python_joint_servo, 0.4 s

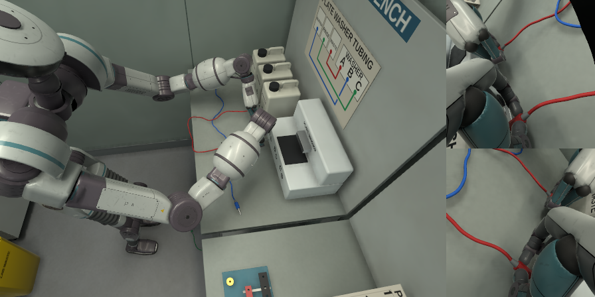R joints 72 4 -52 75 54 -79 -53, 759 180 896, 27 -13 -95, -13 98 -17, 0, tips 26 43 134, 27 72 135, 8 56 78. L joints 47 33 -4 91 61 -92 -74, 732 370 900, 25 14 -96, -19 98 9, 1, tips 24 -43 133, 28 -72 136, 9 -56 78. Torso joints 502. Base. Camera 593 -540 1894, -1 56 -83, 100 1 -1
right.servo_j([1.259, 0.070, -0.905, 1.313, 0.948, -1.378, -0.919])
right.gripper.move(0.000)
right.move_thumb(0.026, 0.043, 0.134)
right.move_index(0.027, 0.072, 0.135)
right.move_middle(0.008, 0.056, 0.078)
left.servo_j([0.812, 0.568, -0.066, 1.597, 1.069, -1.610, -1.287])
left.gripper.move(0.001)
left.move_thumb(0.024, -0.043, 0.133)
left.move_index(0.028, -0.072, 0.136)
left.move_middle(0.009, -0.056, 0.078)
torso.move(0.502)
base.move(0.000, 0.000, 0.000)

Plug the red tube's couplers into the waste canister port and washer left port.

right.servo_j([1.285, 0.047, -0.898, 1.246, 0.984, -1.389, -0.971])
right.gripper.move(0.001)
right.move_thumb(0.028, 0.050, 0.131)
right.move_index(0.028, 0.064, 0.132)
left.servo_j([0.824, 0.567, -0.069, 1.581, 1.062, -1.604, -1.282])
left.gripper.move(0.000)
left.move_thumb(0.026, -0.050, 0.130)
left.move_index(0.029, -0.063, 0.131)
